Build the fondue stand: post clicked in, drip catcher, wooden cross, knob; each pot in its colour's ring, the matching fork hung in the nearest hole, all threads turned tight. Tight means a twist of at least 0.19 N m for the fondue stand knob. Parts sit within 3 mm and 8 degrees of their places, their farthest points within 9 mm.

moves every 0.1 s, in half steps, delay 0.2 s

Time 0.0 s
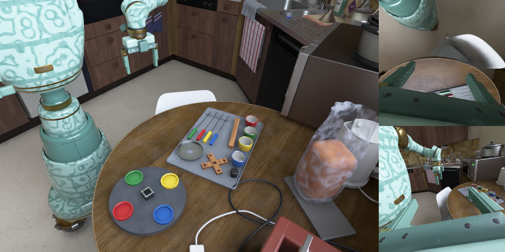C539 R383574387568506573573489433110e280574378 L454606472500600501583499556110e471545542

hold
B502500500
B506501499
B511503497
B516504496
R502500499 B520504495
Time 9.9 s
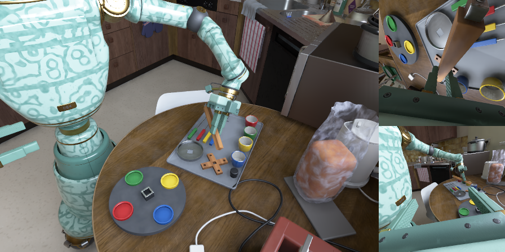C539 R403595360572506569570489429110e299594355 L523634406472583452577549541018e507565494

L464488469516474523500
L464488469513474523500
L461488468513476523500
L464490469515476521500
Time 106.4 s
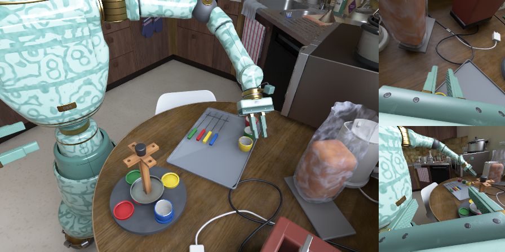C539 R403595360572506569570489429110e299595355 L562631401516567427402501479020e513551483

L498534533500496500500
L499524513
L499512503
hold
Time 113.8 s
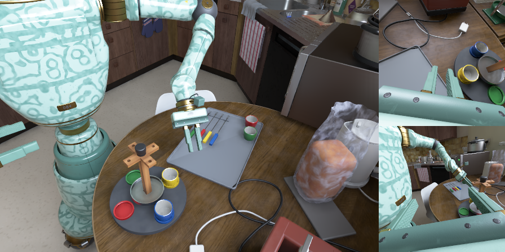C539 R403594360572506569570489429110e299594355 L508634385521569431405499469020e513553478

L588494566499470498500
L588496566499468498500
L590496565500466500500
L591498566502466499500
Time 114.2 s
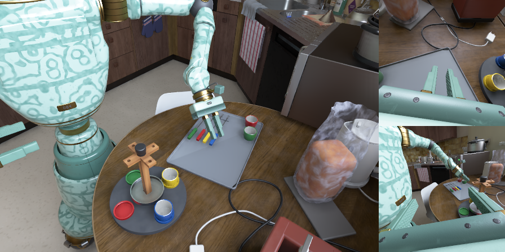C539 R403595360572506569570489429110e299594355 L529632402538569438415500448020e510551492

L587500564501468497500
L582506560499470498500
L572520553499470498500
L554532541501474497500
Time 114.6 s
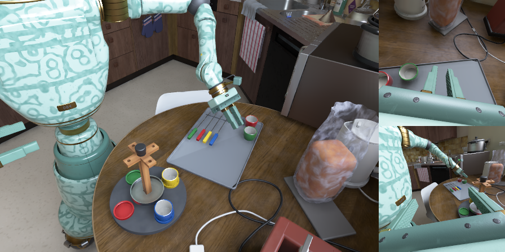C539 R403595360572506569570489429110e299594355 L546632414551568448428500431020e508551499

L530532523501484497500
L512526511500492500500
L503514505
L501504502
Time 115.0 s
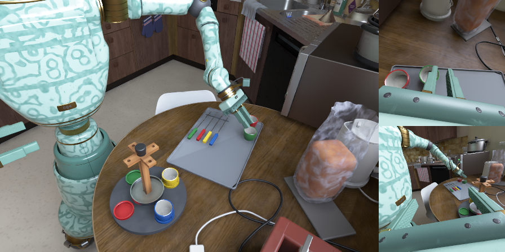C539 R404595360572506569570489429110e299594355 L559638424560568457442501419020e508552497

hold
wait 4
L499498498
hold
hold
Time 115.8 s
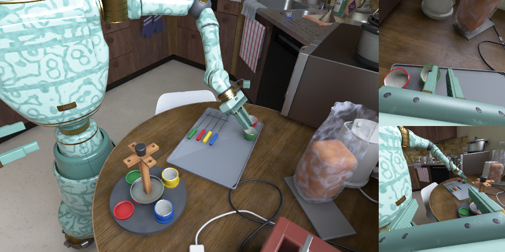C539 R403595360572506569570489429110e299594355 L559640424561568458443500418020e509553496

L498500501
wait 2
L500506500
L502514499
L503524498
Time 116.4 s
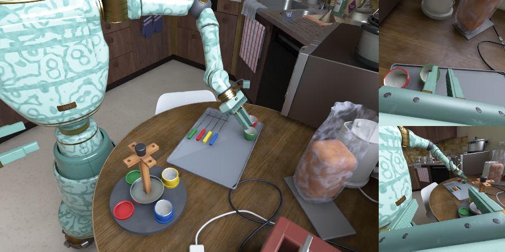C539 R403595360572506569570489429110e299594355 L559640424561568458443500418020e509553496

L504530499
L503530501
L503528501
L502520499
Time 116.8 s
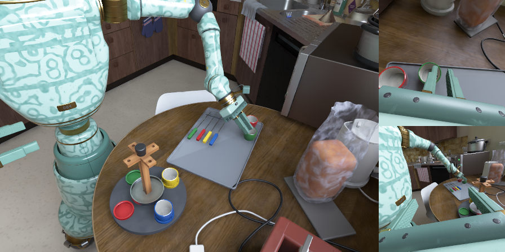C539 R403595360572506569570489429110e299594355 L560646424561568458443501418020e510555492

L502514499
hold
hold
hold
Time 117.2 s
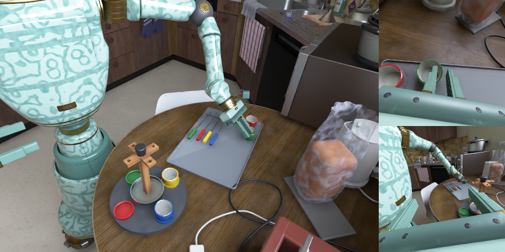C539 R403595360572506569570489429110e299594355 L561650423561568458443501418020e510557489

L498498501499500498480
hold
L500500500500500500500
hold
hold
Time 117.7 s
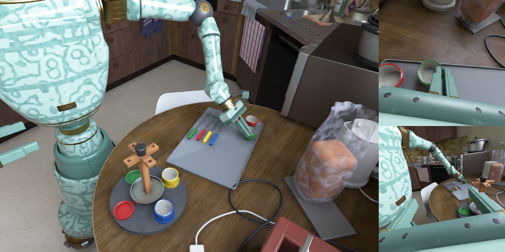C539 R403595360572506569570489429110e299594355 L560650423561567458443501418005e510558489

hold
L500490500
L497476499500502500500
L488458496500506500500
L472446490500514500500
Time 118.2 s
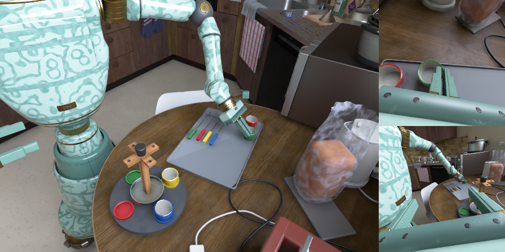C539 R403595360572506569570489429110e299594355 L561649423561567458443501418005e510557490

L445452479500524500500
L420464472500530500500
L408478468500532500500
L399488465500532500500
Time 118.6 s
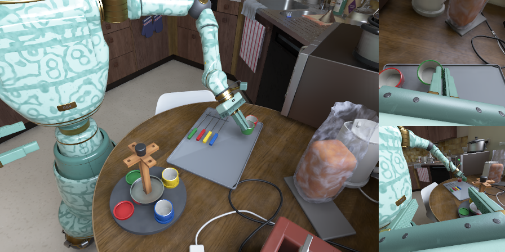C539 R403595360572506569570489429110e299594355 L553639421556568452434501424005e508553497

L394492465498530501500
L393494464498530501500
L393496464500530500500
L393496464500530500500
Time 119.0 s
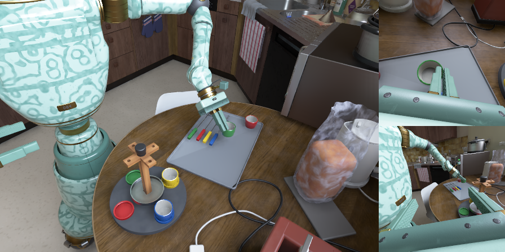C539 R403595360572506569570489429110e299594355 L532636413543568441419501442005e507552500

L396494464500532500500e511504470
L393496464501532502500
L396496462498532501500
L396498462498534501500
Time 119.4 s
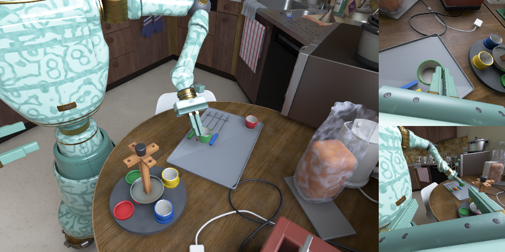C539 R403595360572506569570489429110e299594355 L511636406531568433409501459005e509553496

L397498459500534500500e510524450
L400500457500530500500e509526438
L404502452500526500500
L405504446501526502500
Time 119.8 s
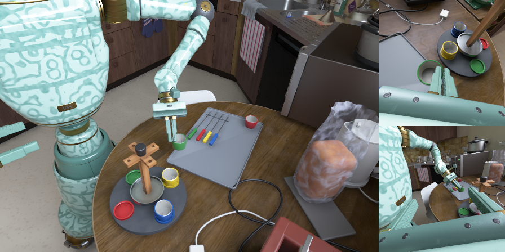C539 R403594360572506569570489429110e299594355 L485635395511568428401502487005e511557485

L410508443501528502500
L417512443500528500500
L431520448498526501500
L446526459498524501500
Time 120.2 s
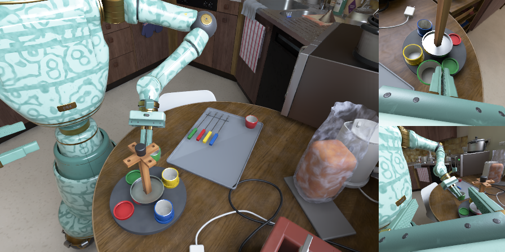C539 R403595360572506569570489429110e299594355 L465637383495569428400501508005e512563466

L467524476500514500500
L485516488500506500500
L495508496
hold
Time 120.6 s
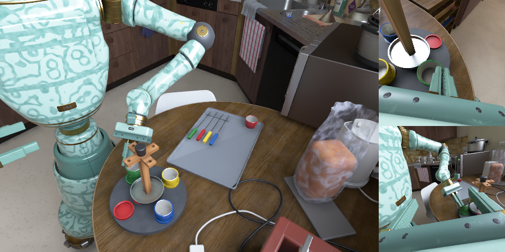C539 R403595360572506569570489429110e299594355 L453642374483568429403501524005e509567451

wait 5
L501500502
hold
hold
hold
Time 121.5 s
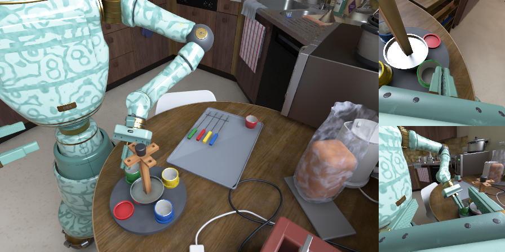C539 R403595360572506569570489429110e299594355 L452643373482568429403501525005e509568451

L500500500502500499500
L500504500
L500508500
L500510500
L500512500
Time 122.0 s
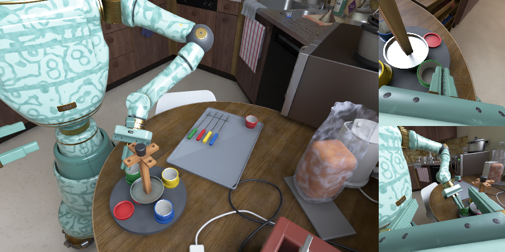C539 R403595360572506569570489429110e299594355 L452644373483569430403501525005e509568450

L500510500
L500506500
L498504501
hold
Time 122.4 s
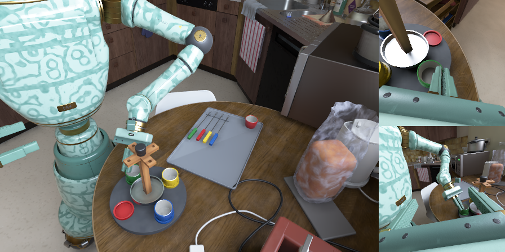C539 R403595360572506569570489429110e299594355 L452647373483569430403501525005e508570450

hold
hold
L500500500500500500515
hold
hold
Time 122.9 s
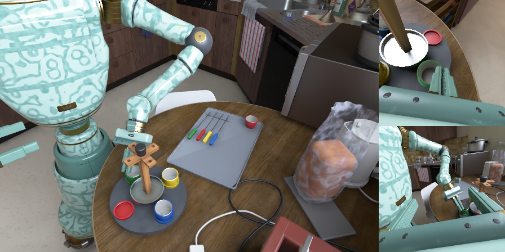C539 R403595360572506569570489429110e299594355 L452647373483569430403501525005e508570450

hold
L501494504
L502484506
L508470512500496500500
L521458520500488500500
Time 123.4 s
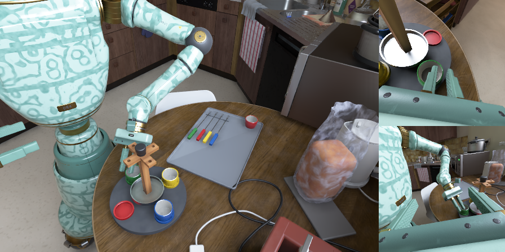C539 R403595360572506569570489429110e299594355 L452647373483569430403501525020e508570450

L537456530500478500500
L554462533500470500500
L565472535500466500500
L574482537500464500500e508484558
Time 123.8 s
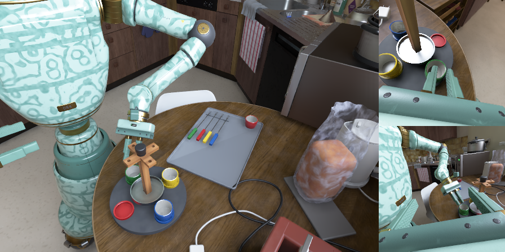C539 R403595360572506569570489429110e299594355 L456640376487569429402501518020e511565457

L579488538500462500500
L583488540500462500500
L585490544499464498500
L586490545499464498500
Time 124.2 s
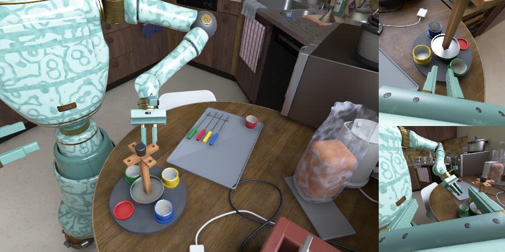C539 R403595360572506569570489429110e299595355 L473634386509569428401500488020e512562470

L586492545500462500500
L585494546502464499500
L586492545502464499500
L586494545500462500500
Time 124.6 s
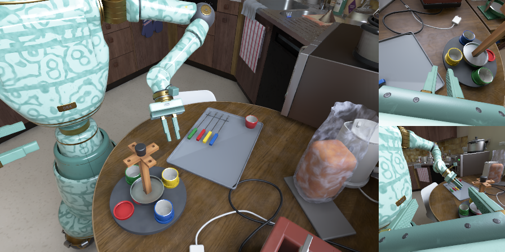C539 R403595360572506569570489429110e299595355 L490632395526569432407501464020e511558484

L584494545499464498500
L583496547499464498500
L584496549500464500500
L584496549502462499500
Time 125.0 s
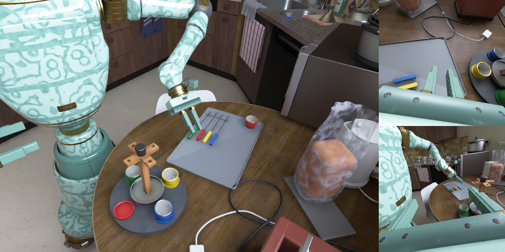C539 R403595360572506569570489429110e299595355 L511631407546569444422501437020e509555494

L583498547502462499500
L583500547500464500500
L584500549499464498500
L581500549499464498500
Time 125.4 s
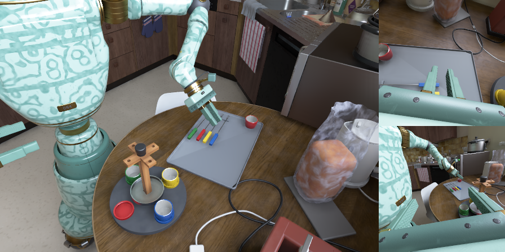C539 R403595360572506569570489429110e299595355 L529630418560569459443501418020e508553499

L580500547500462500500
L579502548502462499500
L575506546502464499500
L569508545500464500500
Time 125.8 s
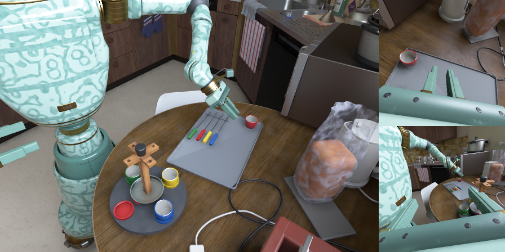C539 R403595360572506569570489429110e299595355 L546630427569568474465500406020e507552500

L557518538500466500500e511504470
L546530532500466500500
L533534521500474500500
L516532513502486499500
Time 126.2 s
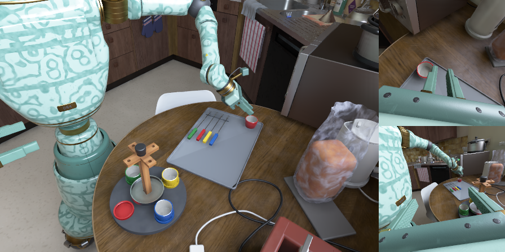C539 R403594360572506569570489429110e299594355 L563633439573568497496500400020e509553496

L506520505
L499508503500498500500
L498502501
hold
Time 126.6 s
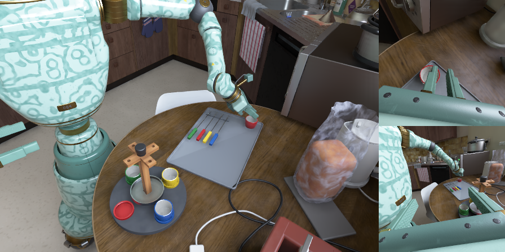C539 R404595360572506569570489429110e299594355 L568639442573568506509500400020e510555490

hold
hold
L500506500
L500514500
L503524501
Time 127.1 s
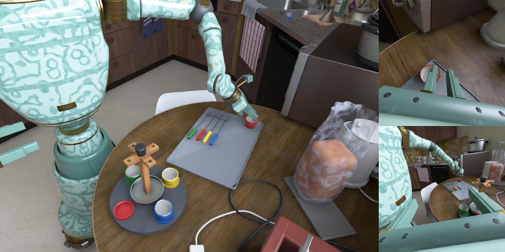C539 R403595360572506569570489429110e299594355 L568640442573568507509500400020e510555490

L504530499
L503530501
L503528501
L501522502
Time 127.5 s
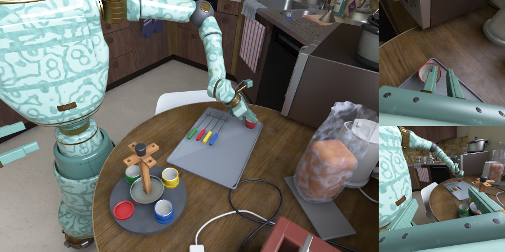C539 R403595360572506569570489429110e299594355 L569645442573568507509500400020e511558487

L500512500
L500506500
hold
hold
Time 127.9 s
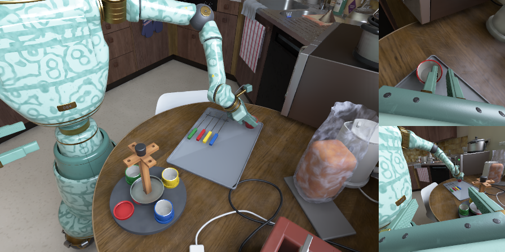C539 R403595360572506569570489429110e299594355 L569649442573568507509500400020e511560484

L499498503502500499480
hold
hold
L500500500
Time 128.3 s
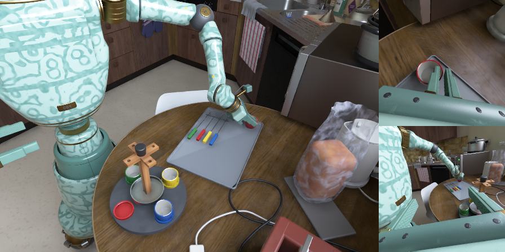C539 R403595360572506569570489429110e299594355 L569649442574567507509501400005e511560484

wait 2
L500490500497500499500
L499478498497502499500
L488458493500506500500
L472444483500512500500
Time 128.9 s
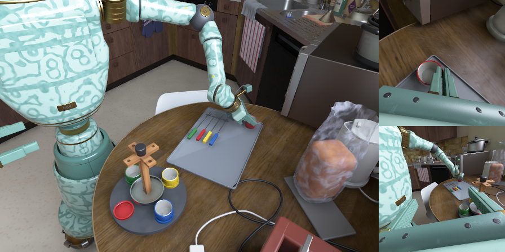C539 R403595360572506569570489429110e299594355 L569649442574567507509500400005e511560485

L448448473500518500500
L425460461500522500500
L412472453500524500500
L409484451500524500500
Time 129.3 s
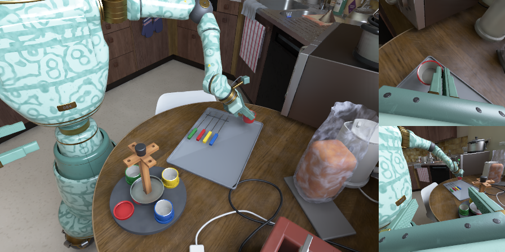C539 R403595360572506569570489429110e299594355 L565640439574568502502500400005e510555492

L403490450500524500500e504504485
L401490451500524500500e508502476
L403488450500524500500e507508471
L405490449500522500500
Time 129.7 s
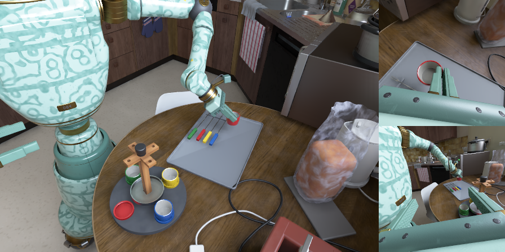C539 R403595360572506569570489429110e299594355 L545635429573568489484500401005e510555492

L403492450500522500500
L405492449500524500500
L405492446498524501500
L404494444498524501500e503526433
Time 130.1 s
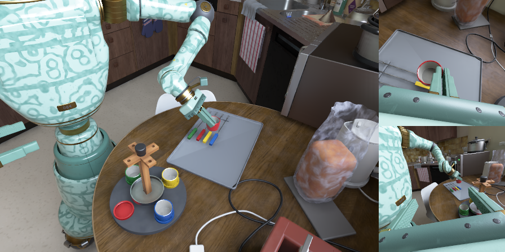C539 R403595360572506569570489429110e299594355 L521633416569568475465501406005e511558484

L407496442500524500500e498526419
L408496439500524500500
L408496439500522500500
L410498438500522500500
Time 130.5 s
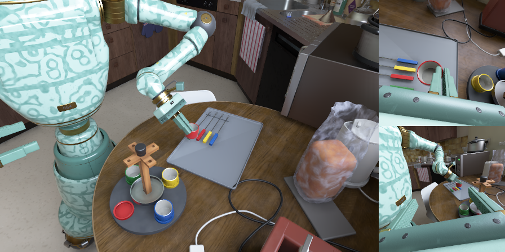C539 R403595360572506569570489429110e299594355 L500632403563568462448501415005e512564469

L410500435500522500500
L412500431500522500500e470524414
L414502430498524501500e465518417
L415504432498524501500e463514424
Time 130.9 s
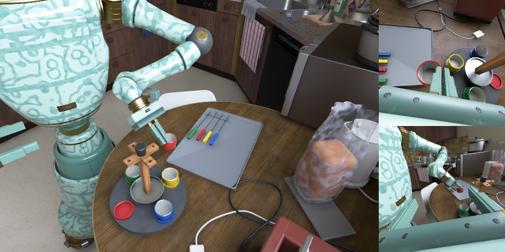C539 R403595360572506569570489429110e299594355 L480631389556568452434502425005e507572451

L416504429501526502500
L419504427501526502500
L421506423500526500500
L426506420498526501500
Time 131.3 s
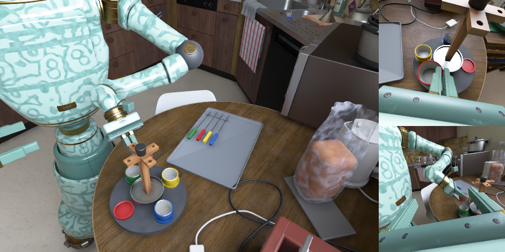C539 R403594360572506569570489429110e299594355 L462632373546568443422502438005e499576433

L437508415498524501500
L450512413500524500500
L478520421500524500500
L507528435498526501500
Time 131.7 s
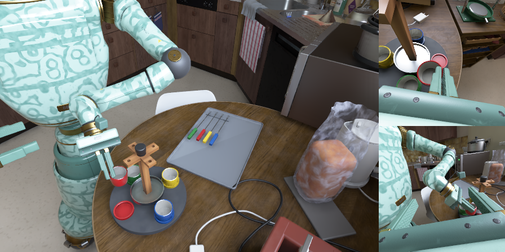C539 R403595360572506569570489429110e299594355 L446634354535568436412501453005e488576419

L532530461498522501500
L543528488500516500500
L536520502500510500500
L523510506
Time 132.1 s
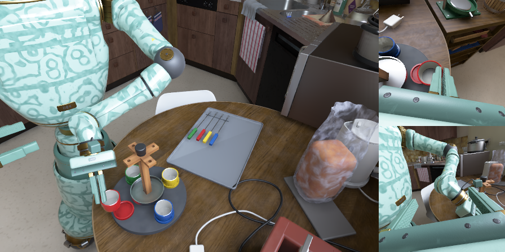C539 R403595360572506569570489429110e299594355 L445640340523568430405501469005e486573415

hold
L504500502
L501500502
hold
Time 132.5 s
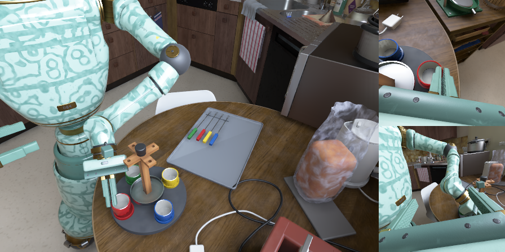C539 R403595360572506569570489429110e299594355 L450643340520568429404501474005e489572418

hold
L501502502501500497500
L503504501502500496500
L502508499
L500510500
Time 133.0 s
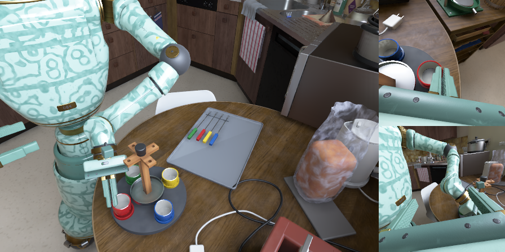C539 R403595360572506569570489429110e299594355 L451644341521568430404502474005e489572418

L499512503
L501510502
L500508500
hold
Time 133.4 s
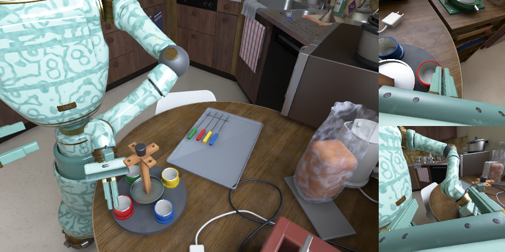C539 R403595360572506569570489429110e299594355 L451646341521568430404503474005e488573418

L498502501
L498502501500500500500
hold
hold
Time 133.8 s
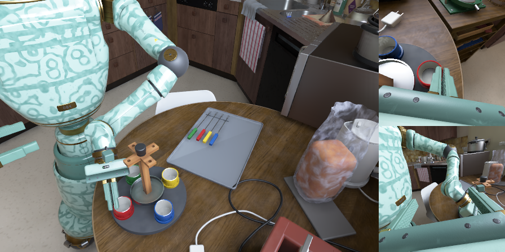C539 R403595360572506569570489429110e299594355 L451647340522568430404503474005e488574417

L501500502500500500515
hold
hold
hold
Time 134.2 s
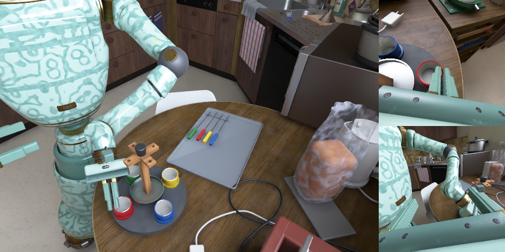C539 R403595360572506569570489429110e299594355 L451647341522568430404504474019e488574417

hold
L498490504
L498480508500498500500e506486498
L502466518500492500500e510482500
L506458527499484503500
L512460535499474503500
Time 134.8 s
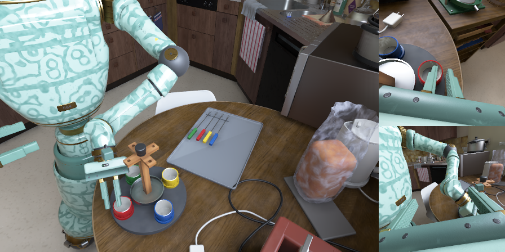C539 R403595360572506569570489429110e299594355 L451645341522568430404504473020e488573417

L516468542501468502500
L523480547501464502500
L525486551498462501500
L529490553498464501500
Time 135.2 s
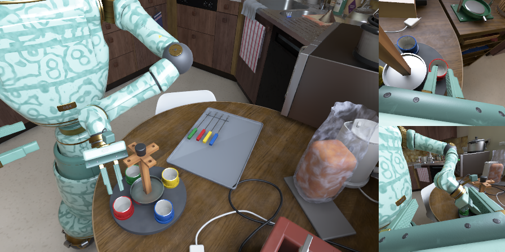C539 R403595360572506569570489429110e299594355 L452637348531568434409502460020e491572420

L535494558501464502497e509518523
L544496564501462502500e515516529
L553498568499462503500e519516538
L557500563499464503500
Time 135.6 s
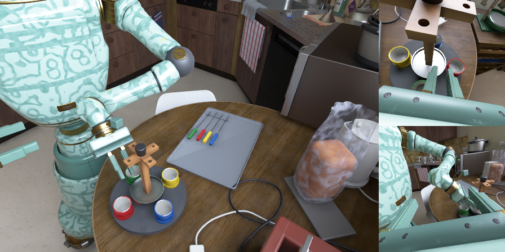C539 R403595360572506569570489429110e299594355 L459634361548569446425501434020e493577425

L555502557500464500500
L548502549500462500500
L544502543501462502500
L541502540501464502500
